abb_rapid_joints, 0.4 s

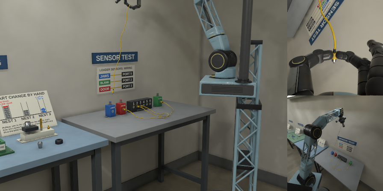R joints 26 19 0 59 0 62 -35, 798 -359 1686, 58 -28 -76, 81 25 53, 5, tips 0 -17 157, 30 95 176, 0 11 159, -30 95 176. Torso joints 655. Base. Camera 3 1891 1397, 28 -94 -17, -96 -29 0
MoveAbsJ [25.9,18.7,-0.2,58.7,0.3,62.1,-35.4], vmax, fine, tool0;
g_MoveTo 4.6;
Set_thumb [0.0,-17.0,157.2];
Set_index [30.3,95.2,175.7];
Set_middle [0.0,10.9,159.1];
Set_ring [-30.3,94.8,176.0];
Set_torso [654.7];
Set_base [0.0,0.0,0.0];

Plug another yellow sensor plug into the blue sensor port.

MoveAbsJ [26.0,18.9,-0.2,58.4,0.5,62.4,-35.4], vmax, fine, tool0;
g_MoveTo 0.0;
Set_thumb [0.0,0.4,145.7];
Set_index [30.3,94.9,175.9];
Set_middle [0.0,-15.5,141.3];
Set_ring [-30.3,94.5,176.1];
